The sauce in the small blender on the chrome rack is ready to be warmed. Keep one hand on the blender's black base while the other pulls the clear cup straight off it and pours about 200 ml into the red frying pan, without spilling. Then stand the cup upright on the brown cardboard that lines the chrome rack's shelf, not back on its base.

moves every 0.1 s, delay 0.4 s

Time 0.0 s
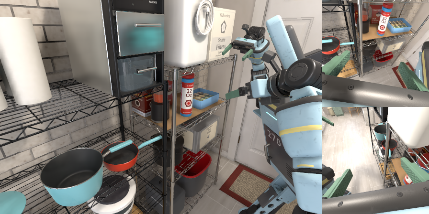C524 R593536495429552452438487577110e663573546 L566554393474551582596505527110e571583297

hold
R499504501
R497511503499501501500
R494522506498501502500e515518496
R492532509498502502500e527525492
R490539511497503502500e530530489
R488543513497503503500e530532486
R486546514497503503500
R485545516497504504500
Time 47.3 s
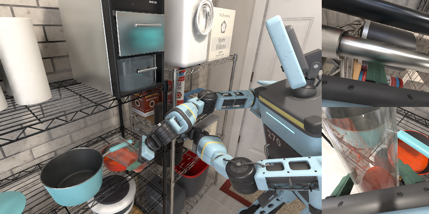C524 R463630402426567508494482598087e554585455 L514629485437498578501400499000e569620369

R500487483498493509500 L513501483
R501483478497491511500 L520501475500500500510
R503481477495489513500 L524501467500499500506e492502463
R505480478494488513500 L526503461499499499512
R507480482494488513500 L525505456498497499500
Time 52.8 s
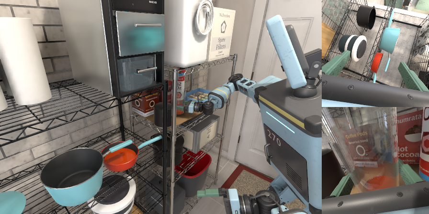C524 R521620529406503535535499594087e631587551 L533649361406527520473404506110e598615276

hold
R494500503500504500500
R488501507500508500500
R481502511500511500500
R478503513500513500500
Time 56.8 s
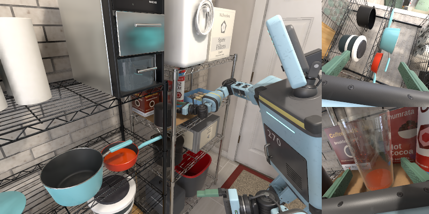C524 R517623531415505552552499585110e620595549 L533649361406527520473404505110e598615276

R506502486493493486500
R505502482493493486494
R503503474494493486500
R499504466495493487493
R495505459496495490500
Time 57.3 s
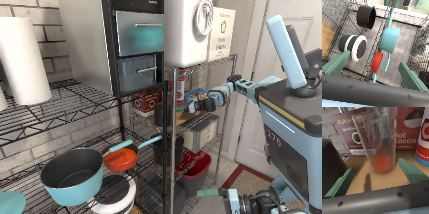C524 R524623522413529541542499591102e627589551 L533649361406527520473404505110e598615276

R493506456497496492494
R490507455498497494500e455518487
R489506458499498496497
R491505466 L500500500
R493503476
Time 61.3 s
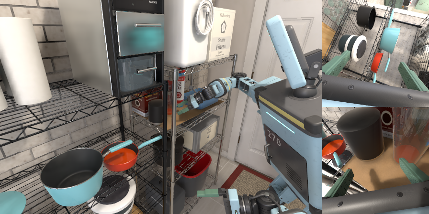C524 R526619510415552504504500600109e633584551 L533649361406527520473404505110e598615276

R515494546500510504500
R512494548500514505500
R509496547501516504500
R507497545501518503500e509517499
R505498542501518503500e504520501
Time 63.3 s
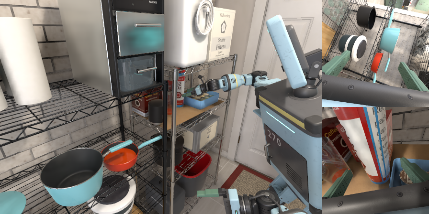C524 R540611564415537538540500591109e665580547 L533649361406527520473404505110e598615276

R487500506500500500494
R491500505
R493500503
R496500502
hold
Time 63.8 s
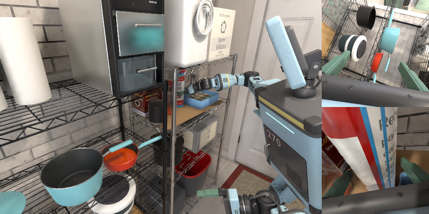C524 R528611568415537538540500591109e653582550 L533649361406527520473404505110e598615276

R500500500
R500500500500500500494
hold
R499500500500500500494
hold
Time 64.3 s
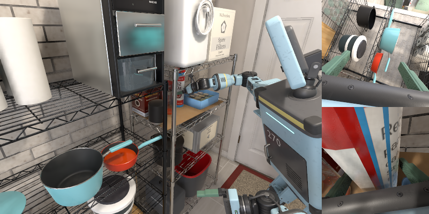C524 R526611569415537538540500592103e650582550 L533649361406527520473404505110e598615276

R500500500500500500494
hold
R500500500500500500493
hold
R500500499500500500497
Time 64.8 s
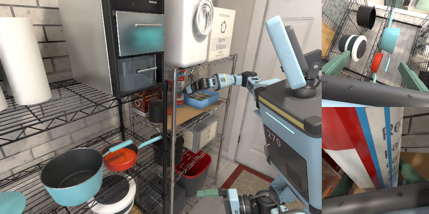C524 R526611569415537538540500591086e650582550 L533649361406527520473404505110e598615276

R500500499500500500494
R500500499500500500494
hold
R500500499500500500504
hold
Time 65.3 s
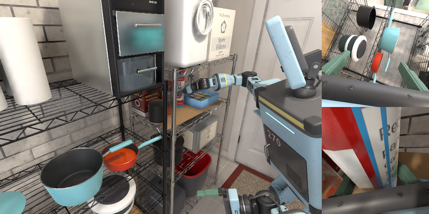C524 R526611570415537538540500591079e650582550 L533649361406527520473404506110e598615276

hold
R500496499
R501493497
R504491492500498500500
R508489486500496500500
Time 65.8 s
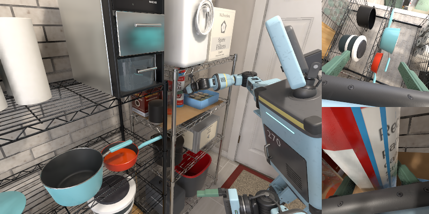C524 R526611570415537538541500591078e650582550 L533649361406527520473404506110e598615276

R512490479500494501500
R513492474501492501500e518498496
R514495470500491501500e519500496
R515497466500490500500
R513498463500489500500
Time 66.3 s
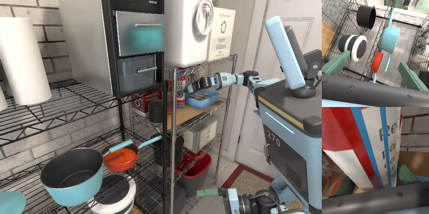C524 R527609566415539535538500593078e652581550 L533649361406527520473404506110e598615276

R511500461500488500500
R505498460500487500500
R500500460500487500500e500496499
R497502465499488500500e497500501
R496503472499490501500e493501501
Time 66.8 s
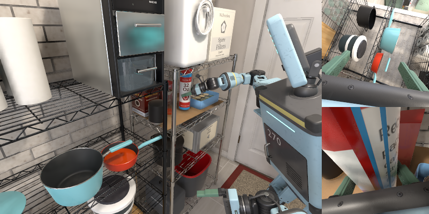C524 R535607548409538518519499598078e662579548 L533649361406527520473404506110e598615277

R497504484500494501500
R499506493
R501503499
R501502500
R501501500
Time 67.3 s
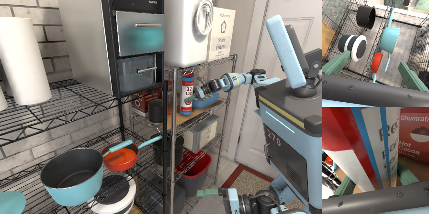C524 R535609530407538499498500600078e662577547 L533649361406527520473404506110e598615276

hold
hold
R501498500500500500500
hold
hold
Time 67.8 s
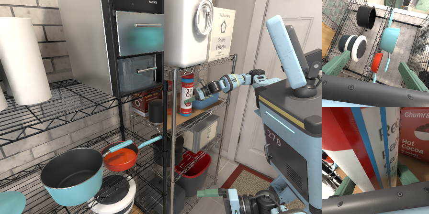C524 R535611529407537498498499600078e661578547 L533649361406527520473404505110e598615276

hold
hold
hold
hold
hold
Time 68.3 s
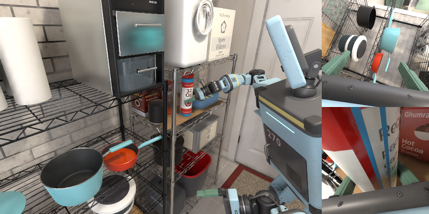C524 R535611529407537498498499600078e661578547 L533649361406527520473404506110e598615276

R500500499500500500532
hold
hold
hold
R501501501
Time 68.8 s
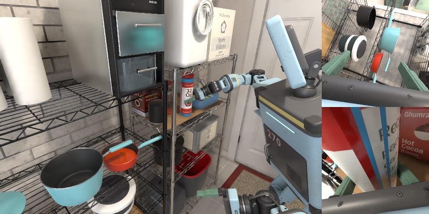C524 R535610529407537498498499600080e661578547 L533649361406527520473404506110e598615276

R505501501
R511501500
R520500499
R529499499
R536499499500498500500
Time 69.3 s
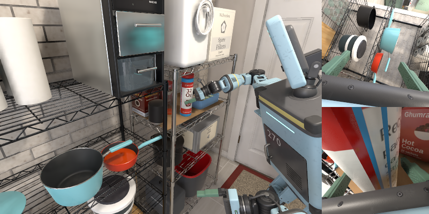C524 R535611529407538498498499600110e661578547 L533649361406527520473404506110e598615276

R538501497500496500500
R538503494500492500500
R535503491500489500500
R527502492500490500500
R517502494500493500500
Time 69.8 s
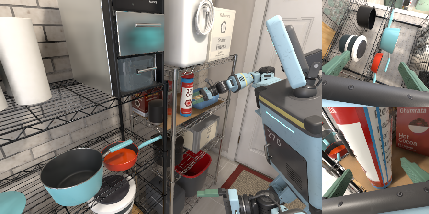C524 R550611529407537496496499600110e674573542 L533649361406527520473404505110e598615276

R508502497499496500500
hold
R500500500500500500500
hold
hold
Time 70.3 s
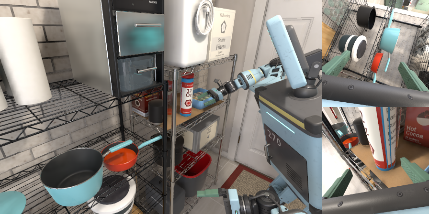C524 R564612526409537483481499598110e683556531 L533649361406527520473404505110e598615276

hold
hold
hold
hold
hold
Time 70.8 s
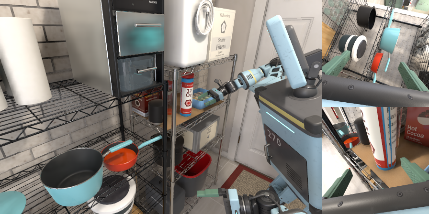C524 R565612525409537482481500598110e684556530 L533649361406527520473404505110e598615276

hold
hold
hold
hold
hold
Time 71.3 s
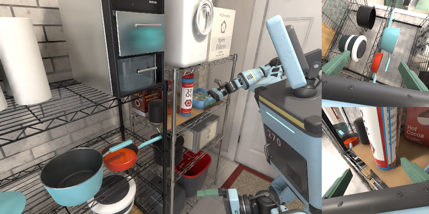C524 R565612526409537482481500598110e684556530 L533649361406527520473404505110e598615276

hold
hold
hold
hold
hold
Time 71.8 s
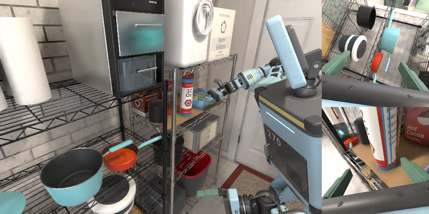C524 R565612526409537482481500598110e684556530 L533649361406527520473404505110e598615276

done
